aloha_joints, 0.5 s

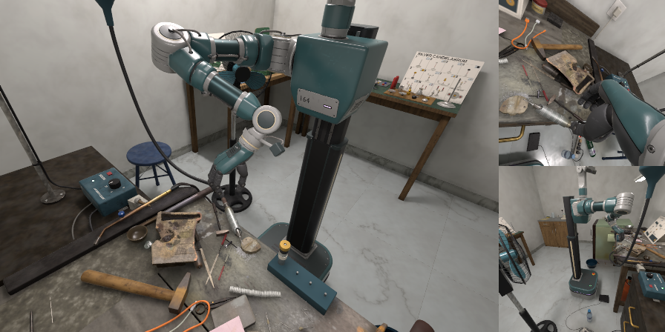R joints 97 25 -119 133 -129 95 -40, 398 -43 913, 0 0 -100, 90 -44 -1, 37, tips 15 21 124, 21 73 125, 4 73 125, -13 73 122, -27 75 109. Torso joints 711. Base. Camera 765 334 1371, -62 -53 -58, -68 74 5
[1.686, 0.435, -2.072, 2.319, -2.247, 1.652, -0.703, 0.38, 0.015, 0.021, 0.124, 0.021, 0.073, 0.125, 0.004, 0.073, 0.125, -0.013, 0.073, 0.122, -0.027, 0.075, 0.109, 0.711, 0.000, 0.000, 0.000]

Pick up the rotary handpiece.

[1.536, 0.401, -2.156, 2.232, -2.424, 1.621, -0.675, 0.38, 0.015, 0.021, 0.124, 0.021, 0.073, 0.125, 0.004, 0.073, 0.125, -0.013, 0.073, 0.122, -0.027, 0.075, 0.109, 0.712, 0.000, 0.000, 0.000]
